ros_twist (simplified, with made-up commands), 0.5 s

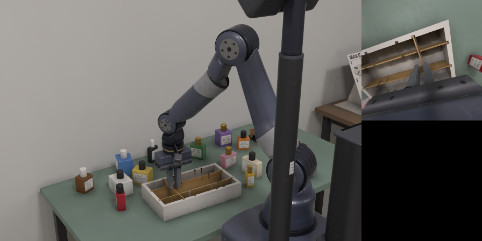R 407 169 70, 0 0 -100, 9 100 0, 13. Base. Camera -799 908 899, 77 -49 -39, -55 -84 -2

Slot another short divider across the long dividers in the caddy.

twist: {linear: {x: 0.052, y: -0.208, z: 0.055}, angular: {x: 0.00, y: 0.00, z: -0.54}}
gripper: {position: 0.017}
cmd_vel: {linear: {x: 0.000, y: 0.000}, angular: {z: 0.000}}
